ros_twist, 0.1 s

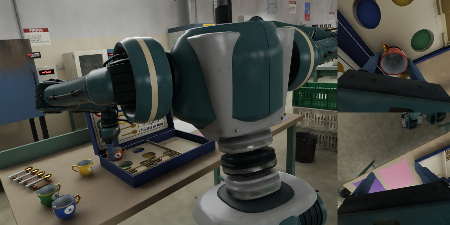R 305 -371 308, 0 0 -100, 0 100 0, 110. L 531 201 56, 0 0 -100, -88 48 0, 71. Base. Camera -451 379 449, 88 -40 -24, -43 -90 -10

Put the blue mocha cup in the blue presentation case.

right_twist: {linear: {x: 0.000, y: 0.000, z: 0.000}, angular: {x: 0.00, y: 0.00, z: 0.00}}
right_gripper: {position: 0.110}
left_twist: {linear: {x: 0.001, y: 0.000, z: 0.050}, angular: {x: 0.00, y: 0.00, z: 0.00}}
left_gripper: {position: 0.071}
cmd_vel: {linear: {x: 0.000, y: 0.000}, angular: {z: 0.00}}
